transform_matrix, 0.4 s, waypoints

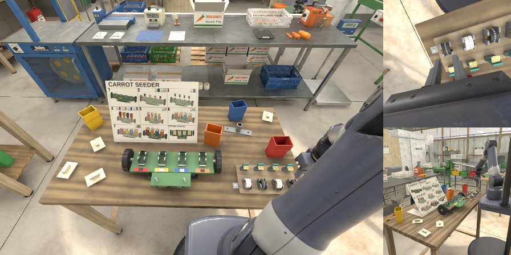R 315 -249 111, 0 0 -100, -2 100 0, 26. Base. Camera 18 156 716, 65 2 -76, 4 -100 0
matrix: -1.000 -0.017 -0.003 0.315 -0.017 1.000 0.003 -0.249 0.003 0.003 -1.000 0.111; gripper: 0.026
base: 0.000 0.000 0.000

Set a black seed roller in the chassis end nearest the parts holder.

matrix: -1.000 -0.017 -0.004 0.313 -0.017 1.000 0.004 -0.251 0.004 0.004 -1.000 0.056
